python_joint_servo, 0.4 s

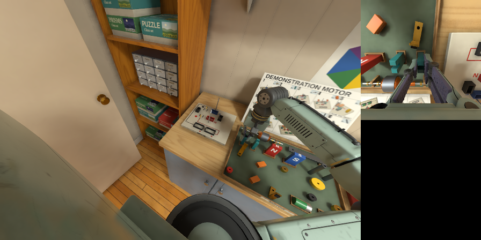R joints 60 95 -85 107 96 -93 48, 704 -53 60, 1 0 -100, 1 100 0, 13. Torso joints 609. Base. Camera 225 42 560, 59 36 -72, 52 -85 0
arm.servo_j([1.052, 1.651, -1.481, 1.872, 1.671, -1.629, 0.835])
arm.gripper.move(0.013)
torso.move(0.609)
base.move(0.000, 0.000, 0.000)

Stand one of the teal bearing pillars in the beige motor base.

arm.servo_j([0.997, 1.707, -1.412, 1.829, 1.741, -1.685, 0.861])
arm.gripper.move(0.007)
